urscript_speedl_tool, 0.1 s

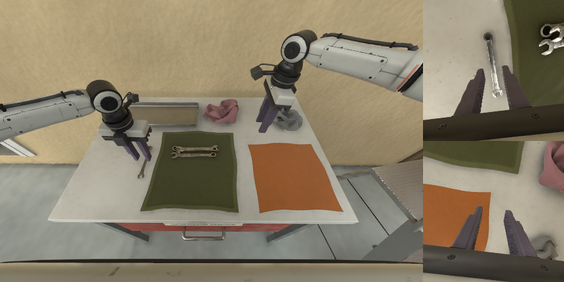R 179 419 405, -9 100 0, 1 0 100, 41. L -248 493 315, 1 100 0, 100 -1 -6, 33. Base. Head 0 52. Camera 1331, 0 79 62, 100 0 0

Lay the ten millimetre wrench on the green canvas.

speedl(in_tool([0.000, 0.000, 0.000, 0.00, 0.00, 0.00]), a=5) # right
rq_move(174) # right
speedl(in_tool([0.000, -0.001, 0.039, 0.00, 0.00, -0.05]), a=5) # left
rq_move(190) # left
set_base([0.000, 0.000, 0.00])
set_head([0.00, 0.00])
